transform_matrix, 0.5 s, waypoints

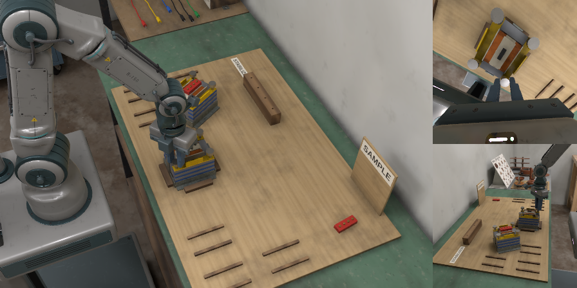R 366 -40 118, 0 0 -100, 61 -79 0, 20. Base. Camera 143 -849 1138, 25 61 -76, 92 -39 -1
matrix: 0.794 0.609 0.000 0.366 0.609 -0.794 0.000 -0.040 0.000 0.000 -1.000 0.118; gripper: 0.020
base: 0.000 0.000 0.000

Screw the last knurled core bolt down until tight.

matrix: 0.806 0.592 0.000 0.366 0.592 -0.806 -0.001 -0.040 0.000 0.001 -1.000 0.118; gripper: 0.000
